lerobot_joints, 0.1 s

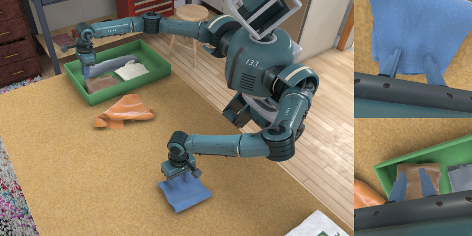R joints 92 49 -83 51 -96 87 1, 602 -468 114, 17 -3 -99, 0 -100 3, 26. L joints 101 36 -115 90 -81 72 141, 504 188 16, 0 0 -100, 100 0 0, 46. Torso joints 279. Base. Camera 871 787 999, -37 -62 -69, -86 51 1
{"right_j1.pos": 91.9, "right_j2.pos": 48.8, "right_j3.pos": -83.4, "right_j4.pos": 50.6, "right_j5.pos": -96.3, "right_j6.pos": 87.3, "right_j7.pos": 1.2, "right_grip.pos": 24, "left_j1.pos": 100.9, "left_j2.pos": 36.0, "left_j3.pos": -115.0, "left_j4.pos": 90.2, "left_j5.pos": -80.6, "left_j6.pos": 71.8, "left_j7.pos": 140.8, "left_grip.pos": 42, "t1.pos": 279.0, "forward.pos": 0.0, "left.pos": 0.0, "turn_left.pos": 0.0}

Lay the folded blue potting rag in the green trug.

{"right_j1.pos": 91.9, "right_j2.pos": 48.8, "right_j3.pos": -83.4, "right_j4.pos": 50.5, "right_j5.pos": -96.3, "right_j6.pos": 87.3, "right_j7.pos": 1.2, "right_grip.pos": 24, "left_j1.pos": 100.6, "left_j2.pos": 34.5, "left_j3.pos": -114.8, "left_j4.pos": 90.2, "left_j5.pos": -80.6, "left_j6.pos": 71.5, "left_j7.pos": 142.2, "left_grip.pos": 42, "t1.pos": 278.8, "forward.pos": 0.0, "left.pos": 0.1, "turn_left.pos": 0.0}
